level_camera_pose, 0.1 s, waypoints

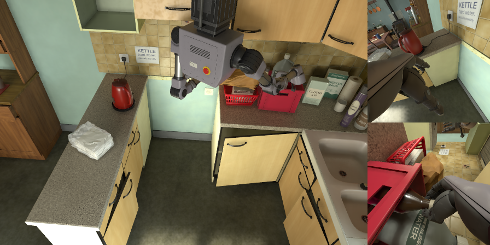R 745 1082 1623, 24 57 78, -95 0 30, 21, tips 15 29 124, 22 66 126, 5 64 125, -12 58 121, -31 59 109. L 36 1136 1667, 5 96 28, 100 -4 -2, 96, tips 15 12 123, 26 -105 124, 5 -106 125, -16 -106 122, -40 -102 103. Base. Camera 1356, 1 69 72, 100 -2 0
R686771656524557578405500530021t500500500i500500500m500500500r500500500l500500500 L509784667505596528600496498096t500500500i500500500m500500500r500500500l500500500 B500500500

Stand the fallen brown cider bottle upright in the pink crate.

R686776656525557578405500530007t502533487i498478492m500488495r500499500
